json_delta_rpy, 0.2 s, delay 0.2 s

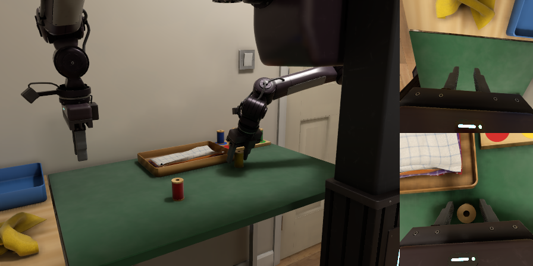R 421 -18 810, 43 2 -90, 6 -100 0, 56. L 273 506 954, 10 1 -99, 99 6 10, 32. Base. Camera -472 554 1164, 88 -42 -24, -44 -90 -2

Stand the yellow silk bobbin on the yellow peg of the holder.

{"right": {"position": {"x": -0.5, "y": 0.0, "z": 0.2}}}
